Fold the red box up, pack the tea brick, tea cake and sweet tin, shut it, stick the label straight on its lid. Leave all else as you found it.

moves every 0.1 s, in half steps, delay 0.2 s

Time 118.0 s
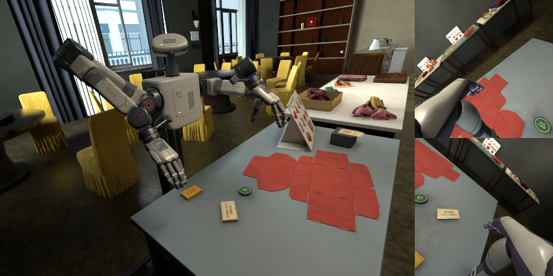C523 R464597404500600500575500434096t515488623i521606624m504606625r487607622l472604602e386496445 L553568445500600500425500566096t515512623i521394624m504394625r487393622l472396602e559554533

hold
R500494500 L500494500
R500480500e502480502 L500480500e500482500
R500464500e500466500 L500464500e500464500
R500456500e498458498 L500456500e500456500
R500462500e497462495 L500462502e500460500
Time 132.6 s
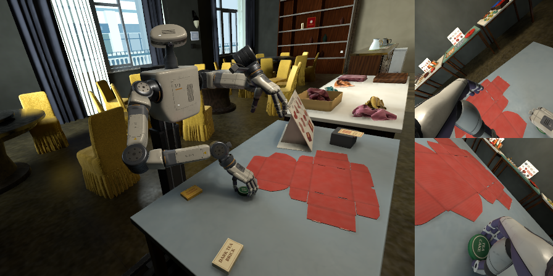C523 R530642437500600500594500467051t515512624i521579626m504577626r487571621l473573609e425593432 L553558445500600500425500566096t515512623i521394624m504394625r487393622l472396602e560544533

R484418479500508500500
R465434459500512500500
R448460440500516500500
R436482426500520500500e436472482
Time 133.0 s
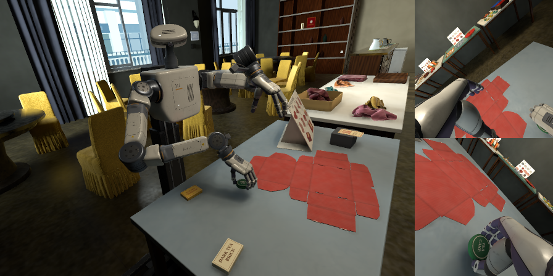C523 R528630435500600500593500463051t515512625i521579626m504577626r487571621l473573609e424589430 L553558445500600500425500566096t515512623i521394624m504394625r487393622l472396602e560544533

R431496421502524500500e431472486
R431500421502524500500
R429500420500524500500
R431500421498522500500
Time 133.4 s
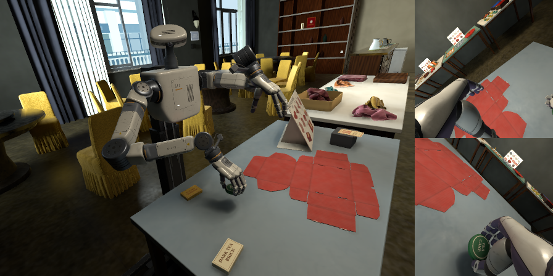C523 R515626419500600501586500449051t515512625i521579626m504577626r487571621l473573609e412583426 L553558444500600500425500566096t515512623i521394624m504394625r487393622l472396602e559545533

R431500422500522500500
R431500421500524502500
R431500421500524502500
R431500421500522500500
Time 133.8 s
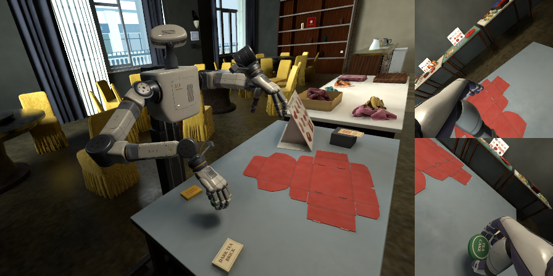C523 R500626402501600501577500436051t515512625i521579626m504577626r487571621l473573609e399578425 L553558445500600500425500566096t515512623i521394624m504394625r487393622l472396602e559544533

R431502422500522500500
R435506423498522500500e467472502
R446526437500518500500
R459546454500514500500
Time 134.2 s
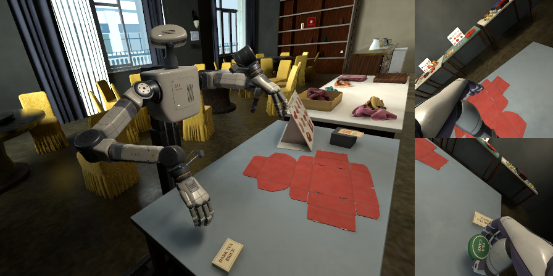C523 R485626385500600500565500424051t515512625i521579626m504577626r487571621l473573609e390573426 L553558445500600500425500566096t515512623i521394624m504394625r487393622l472396602e560544533

R478560476
R493562493
R500550500
R502532502
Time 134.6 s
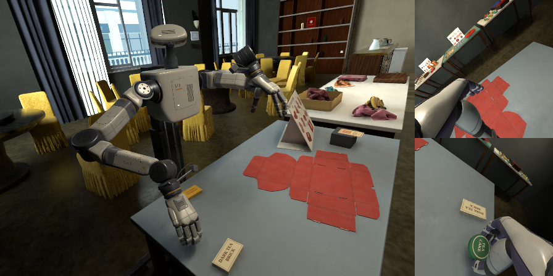C523 R478636377500600501558500419051t515512625i521579626m504577626r487571621l473573609e387572427 L553558444500600500425500566096t515512623i521394624m504394625r487393622l472396602e560544533

R502516500
R500506500
hold
hold
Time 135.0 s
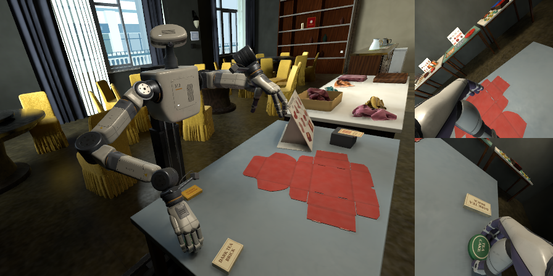C523 R478642377500600500558500419051t515511625i521578626m504576626r487571621l473573609e388576428 L553558445500600500425500566096t515512623i521394624m504394625r487393622l472396602e559544533

Rt500511499i500492499m500497499
Rt500504500i500497500m500499500
Rt500499500i500501500m500501500r500501500l500501500
Rt500497500i500503500m500503500r500504500l500504500
Rt500495500i500505500m500505500r500506500l500506500
Rt500485499i500517499m500520499r500520501l500520498
Ri500517500m500525499r500520501l500521496
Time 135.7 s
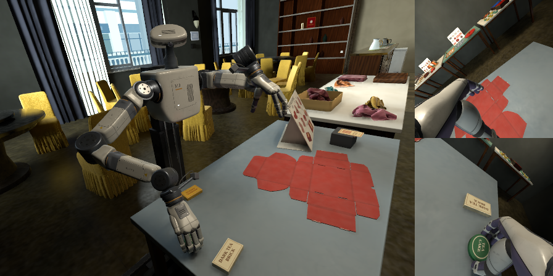C523 R478642377500600500558500419056t515509625i521581626m504578626r487573622l473576609e388576428 L553558445500600500425500566096t515512623i521394624m504394625r487393622l472396602e559544533

Rt500491500m500524498r500518500l500515496
Ri500503500m500508499r500510499l500505498
Rm500497501r500505499
Rm500493501
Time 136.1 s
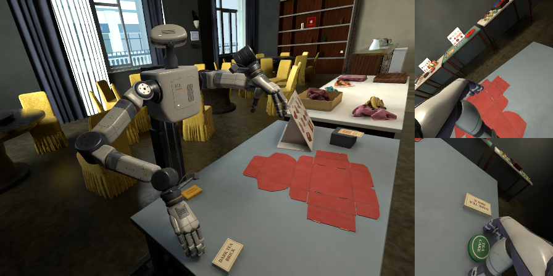C523 R478642377500600500558500419092t515495624i521599626m504605624r487595622l473595607e388576428 L553558445500600500425500566096t515512623i521394624m504394625r487393622l472396602e559544533

hold
hold
hold
R500494500
R500468500
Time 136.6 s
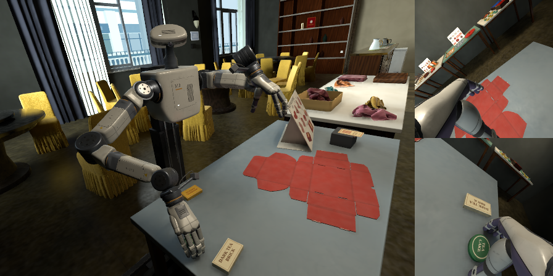C523 R478642377500600500558500419088t515495625i521598626m504598625r487599622l472598606e388576428 L553558445500600500425500566096t515512623i521394624m504394625r487393622l472396602e559544533

R500440500
R500426500
R500424500
R500426500
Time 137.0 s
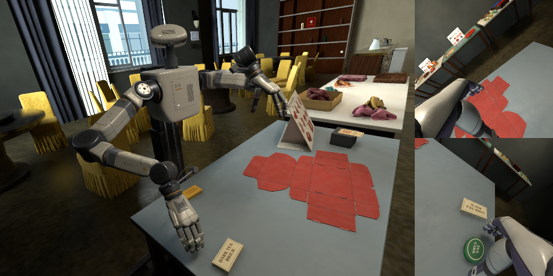C523 R478634377500600500558500419088t515495625i521598626m504598625r487599622l472598606e387573427 L553558444500600500425500566096t515512623i521394624m504394625r487393622l472396602e559544533

R499430508
R496452544500498500500
R493478584500496500500
R491488606500496500500
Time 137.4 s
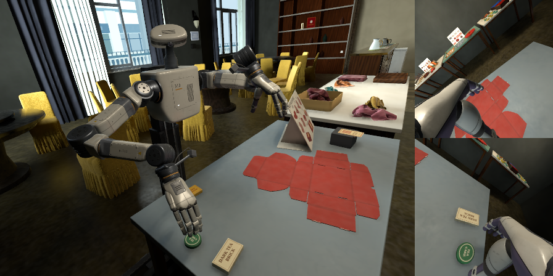C523 R478619379500600500558500419088t515495625i521598626m504598625r487599622l472598606e385567426 L553558444500600500425500566096t515512623i521394624m504394625r487393622l472396602e559544533

R492488610502496500500
R492490610502494500500
R493492608502494500500
R493496606502496500500
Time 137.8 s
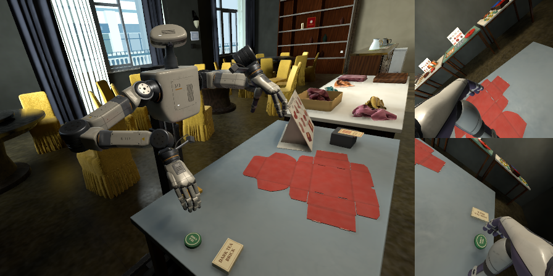C523 R476616401501600500561499421088t515495625i521598626m504598625r487599622l472598606e378562428 L553558445500600500425500566096t515512623i521394624m504394625r487393622l472396602e560544533

R493504604502496500500e498502502
R492520600502494500500e500510502
R493536594e508528503
R493552586500496502500e515542505
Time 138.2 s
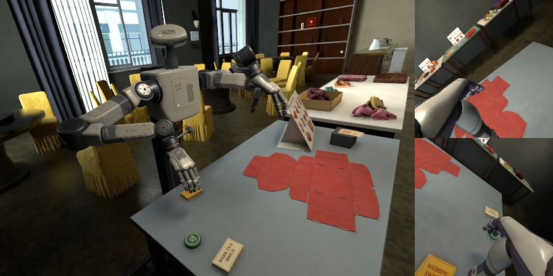C523 R474616423501600500564499423088t515495625i521598626m504598625r487599622l472598606e376561429 L553558445500600500425500566096t515512623i521394624m504394625r487393622l472396602e559544533

R494554576500496500500e513546508
R498536546
R499514518
R500502502
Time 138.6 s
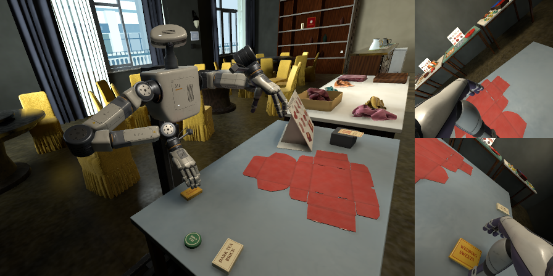C523 R473626441501600500566499425088t515495625i521598626m504598625r487599622l472598606e378569430 L553558444500600500425500566096t515512623i521394624m504394625r487393622l472396602e559544533

hold
R500506498t500505500i500495500m500494500r500494500l500495502
R501538496500498502500t500511500i500489500m500488500r500488500l500490504
R500570498t500511500i500489500m500488500r500488500
